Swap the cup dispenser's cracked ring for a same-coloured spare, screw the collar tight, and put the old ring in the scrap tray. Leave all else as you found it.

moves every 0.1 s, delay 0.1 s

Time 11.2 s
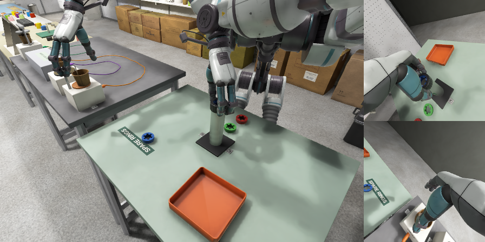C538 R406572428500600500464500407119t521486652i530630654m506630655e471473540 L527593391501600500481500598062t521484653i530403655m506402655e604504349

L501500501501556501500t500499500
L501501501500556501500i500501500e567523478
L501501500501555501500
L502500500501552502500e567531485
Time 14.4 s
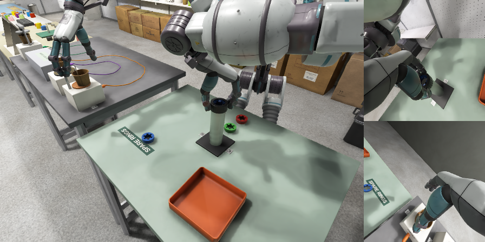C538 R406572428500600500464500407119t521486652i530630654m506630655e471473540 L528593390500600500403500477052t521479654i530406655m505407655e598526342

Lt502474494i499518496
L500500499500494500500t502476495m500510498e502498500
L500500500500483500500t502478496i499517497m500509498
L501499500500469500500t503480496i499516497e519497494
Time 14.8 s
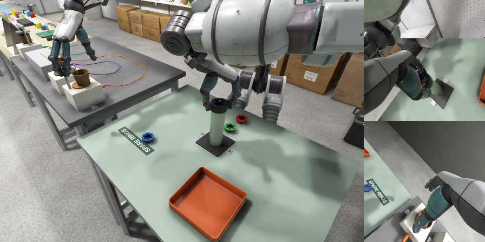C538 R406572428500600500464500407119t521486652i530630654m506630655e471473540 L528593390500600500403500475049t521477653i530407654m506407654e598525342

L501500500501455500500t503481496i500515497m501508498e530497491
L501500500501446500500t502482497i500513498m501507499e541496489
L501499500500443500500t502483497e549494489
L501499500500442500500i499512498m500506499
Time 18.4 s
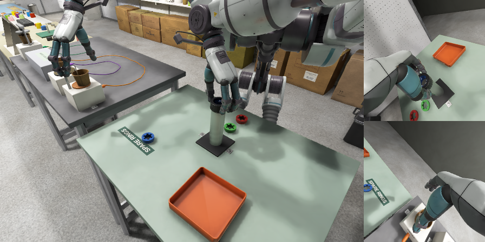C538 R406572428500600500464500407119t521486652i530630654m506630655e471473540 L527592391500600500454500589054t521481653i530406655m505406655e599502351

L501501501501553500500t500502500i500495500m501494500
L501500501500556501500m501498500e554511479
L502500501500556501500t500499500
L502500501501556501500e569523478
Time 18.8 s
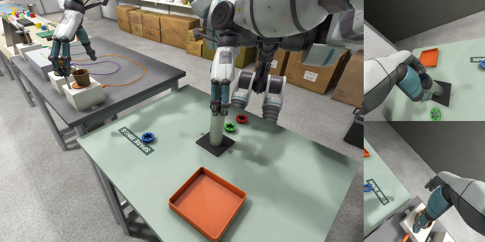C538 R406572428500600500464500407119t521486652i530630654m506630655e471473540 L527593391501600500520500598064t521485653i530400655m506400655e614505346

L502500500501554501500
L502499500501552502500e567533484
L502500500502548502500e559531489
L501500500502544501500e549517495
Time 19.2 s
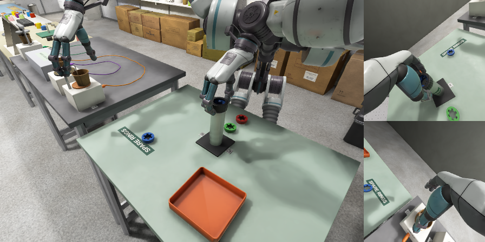C538 R406572428500600500464500407119t521486652i530630654m506630655e471473540 L527592391501600499576500565063t521484653i530400655m506400655e639515339

L501500499502541501500
L500499499502538501500e526515498
L500500499502536501500
L500500499501535501500
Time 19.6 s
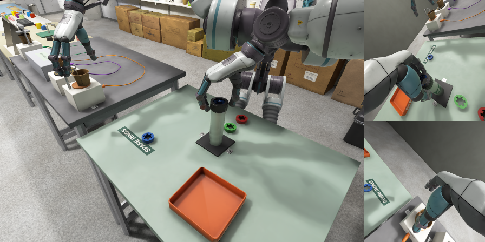C538 R406572428500600500464500407119t521486652i530630654m506630655e471473540 L528592392501600499600499510063t521484653i530400655m506400655e654522338

L500500499501535501500
L500500499502536500500e494531491
L500500499502537500500
L499500500501539500500
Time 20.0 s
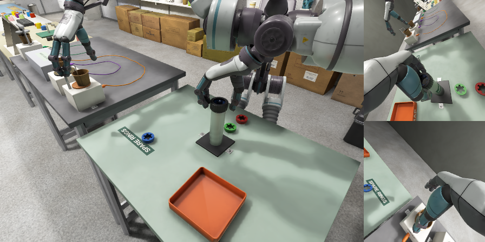C538 R406572428500600500464500407119t521486652i530630654m506630655e471473540 L528592391500600499590500456063t521484653i530400655m506400655e655532335

L500501500501543500500e467536492
L500501500501548499500
L499500500501553499500e448525496
L499500500500555499500
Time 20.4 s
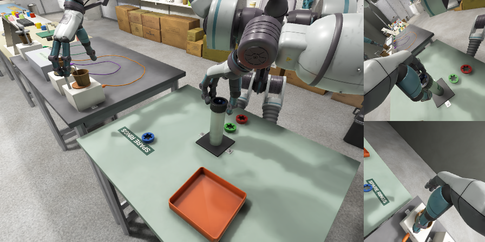C538 R406572428500600500464500407119t521486652i530630654m506630655e471473540 L529592391499600499550500413063t521484653i530400655m506400655e644546331

L498499500500556499500e437510504
L499500501500556499500e440500507
L499500501500556499500e442493510
L499500501499556499500e446480513
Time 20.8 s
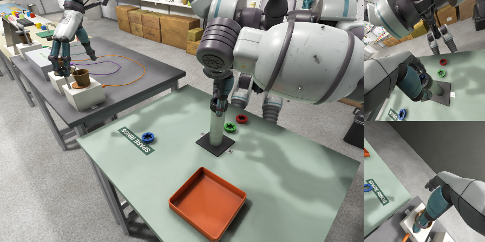C538 R406572428500600500464500407119t521486652i530630654m506630655e471473540 L529592390499600500485500401063t521484653i530400655m506400655e622552331

L498499500499556499500e452451518
L498498500499554499500t500498500i500502500m500502500e461429523
L499499501499545499500t500495500i500505500m500505500e471431524
L500499501499534499500m500505500e481446521
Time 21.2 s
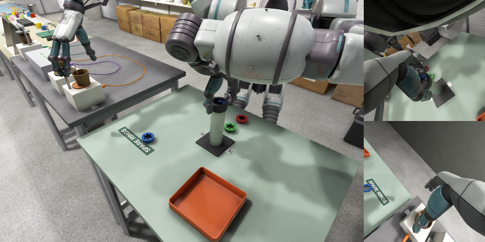C538 R406572428500600500464500407119t521486652i530630654m506630655e471473540 L528593390499600501415500448063t521483653i530401655m506400655e603536337

L500499500499519500500t500496500i500505500m500506500
Lt500496500i500505500m500505500
Lt500496499m500502499
Lt501482497i500511498m500505498
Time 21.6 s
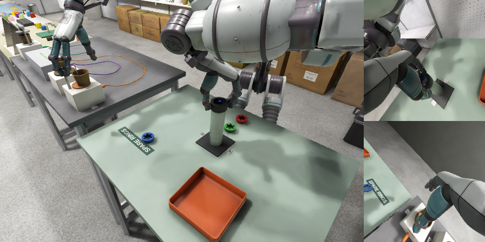C538 R406572428500600500464500407119t521486652i530630654m506630655e471473540 L528592390500600500403500477052t522479653i530406655m506407655e598523342

Lt502469493i499519496m500509497
Lt502469493i499520496
Li499520495m500511497
L500499500500494500500t502477495i500517497m500509498e504495500
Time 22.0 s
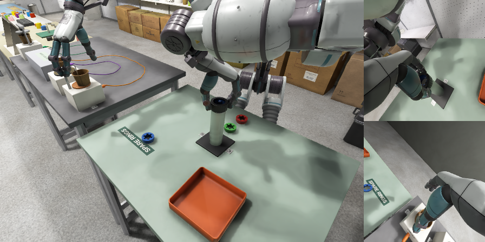C538 R406572428500600500464500407119t521486652i530630654m506630655e471473540 L528593390500600500403500477049t522476653i530407655m506407654e598523342

L500499500500484500500t502480496i500514497m501508498
L501499500500469500500t501483497i500512498m501507499e517497495
L501499500500455500500t501484498i499511498m501506499e529498491
L501499500500446500500t501486498m500506499e539495490
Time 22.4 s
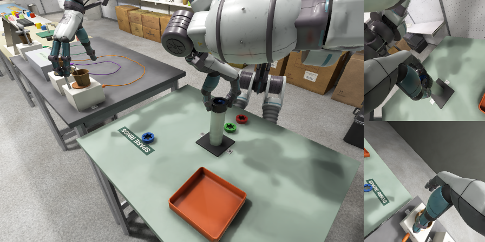C538 R406572428500600500464500407119t521486652i530630654m506630655e471473540 L528592390500600499410500457049t521477653i531407655m506407654e601522342

L501499499501443500500i499510499
L500499499501442500500t502487498m500506499e555512484
L500499499501442501500i499509499e558507488
L500499499501442501500t502488498e562493495
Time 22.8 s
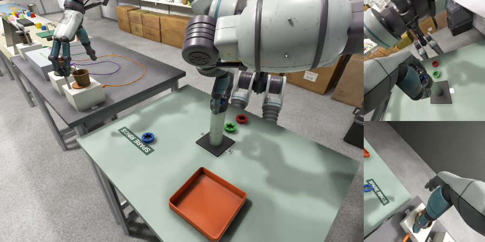C538 R406572428500600500464500407119t521486652i530630654m506630655e471473540 L529592391501600499456499410049t521477653i530407655m506407655e619522337

L500499499501443501500e560477504
L500499499500444501500
L500498499500446501500t500489499e546455520
L500498499500452502500t499490499e536455523
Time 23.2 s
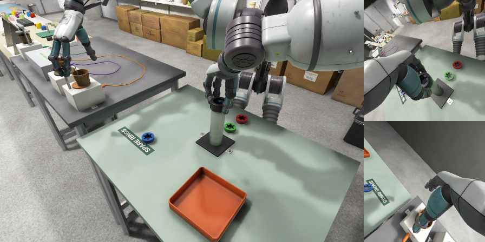C538 R406572428500600500464500407119t521486652i530630654m506630655e471473540 L529592391502600499543499410050t523476653i530406655m506407655e641514339

L500499499500459502500e526459523
L500500499500465502500e517466521
L500499498500471501500e509469520
L500499498500476501500e502468522
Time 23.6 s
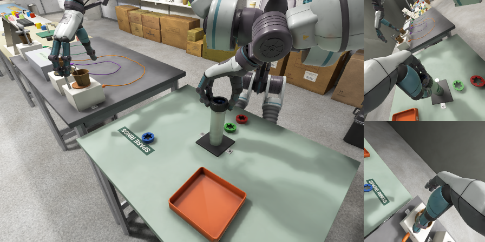C538 R406572428500600500464500407119t521486652i530630654m506630655e471473540 L528592391501600500583499445050t523477653i530406655m506407655e651497348

L500500499500479500500e500472519
L500500499499479500500e500483512
L500501499499478500500e501494505
L500500499499477500500t498489498m500505499e501500500
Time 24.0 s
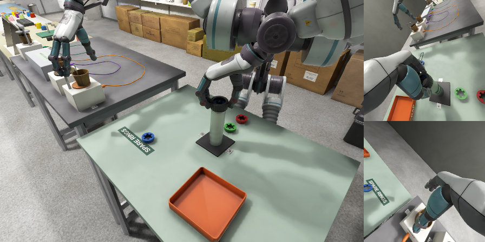C538 R406572428500600500464500407119t521486652i530630654m506630655e471473540 L528592391501600501597499476050t523477653i530407655m506408655e651487355

L500500499499475500500e500509493
L500500499499472500500e498520485
L500500499499469500500e491529479
L500501499500465500500e481533478
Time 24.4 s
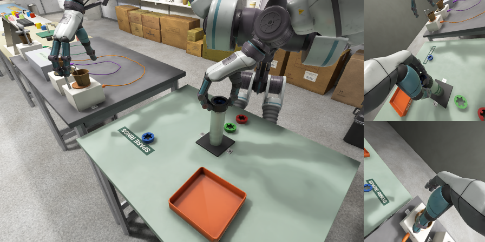C538 R406572428500600500464500407119t521486652i530630654m506630655e471473540 L528592391501600500599499514050t522477653i530407655m506408655e651491352

L499501500500460500500e468535477
L499501500499456500500e454538478
L499501500499453499500e442523489
L499501500499451498500
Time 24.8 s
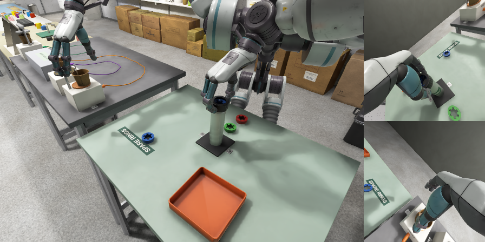C538 R406572428500600500464500407119t521486652i530630654m506630655e471473540 L528591391499600501577500563050t521478653i530408655m506408655e640505343

L499501501499449498500e433481518
L500500501499446498500
L500501501499443498500e438482525
L500501500499443497500
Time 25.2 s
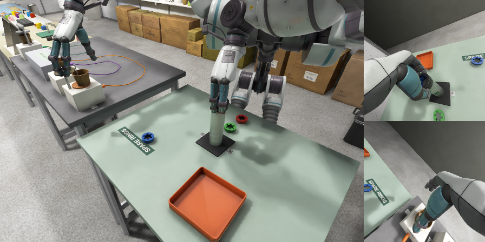C538 R406572428500600500464500407119t521486652i530630654m506630655e471473540 L527591391498600501517499599050t520478653i530408655m506408655e616503346

L500501500499452497500e459482525
L500500501500463498500
L501498501500478499500
L501498501t502487499i500507499m500503499
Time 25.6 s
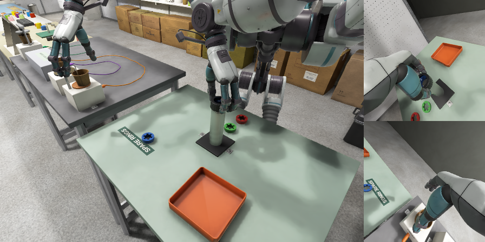C538 R406572428500600500464500407119t521486652i530630654m506630655e471473540 L527591390499600500452500588050t520478653i530408655m506408655e600497354

hold
L500500500500500499500
hold
hold
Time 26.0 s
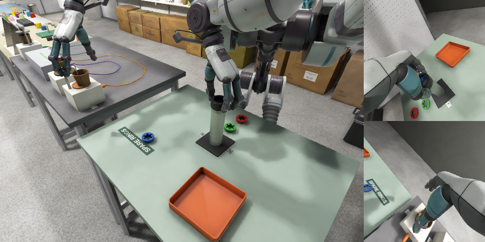C538 R406572428500600500464500407119t521486652i530630654m506630655e471473540 L528591391500600500445500583050t521478654i530408655m506408655e598497354

R502494499500496500500t500502501i500498501m500497500 L500493500
R507489497500491500500t500506501i500494501m500494500 L501486499
R521489493500483500500t500509501i500491501m500491500 L504480498e513487503
R536492488500477500500t500510501i500490500m500489500 L510479495
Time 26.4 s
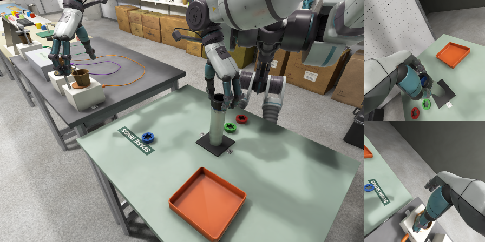C538 R407570427500600500469500405118t521489653i530627654m506628654e470475542 L528588390500600500445500583050t521478654i530408655m506408655e599496355

R549496484500473499500t500511500i500490500m500489500 L522482488
R554498481500473499500t500511500i500490500m500489500e480528512 L535486479
R557500479501472499500t500511500i500490500m500489500e477528507 L544490474
R557500479501472500500t500510500i500489500m500489500e476526500 L547493473
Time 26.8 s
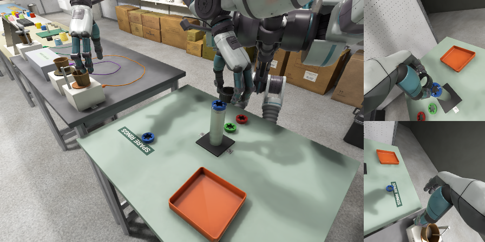C538 R422568424500600500498500400094t522501653i530615655m506616654e464486549 L533582388500600500445500583050t521478654i530408655m506408655e611492354

R557501481500472499500t500511500i500489500m500489500 L548495473
R556502481500472498500t500502500i500499500m500499500 L547495473
R556503481500472498500t501514499i500492499m500496499 L547496473
R556504481501472499500t500499500i500498500m500498500e467523476 L547498473e562509497
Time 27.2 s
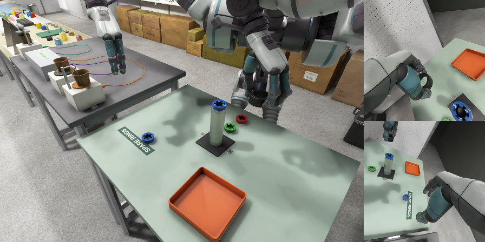C538 R447568416499600500540500409068t522514653i530602655m506602655e454495547 L555578376500600500445500583050t521478654i530408655m506408655e636494350

R557503480501473499500t500502500i500496500m500495500 L545501474e560511499
R556503481500473499500t500505500i500495500 L541502477e554513501
R553504482500474499500t501519498i500488499m500495499 L529505484e538512500
R549505484500475498500t500501500i500501500m500499500e486490457 L517506490e522509500
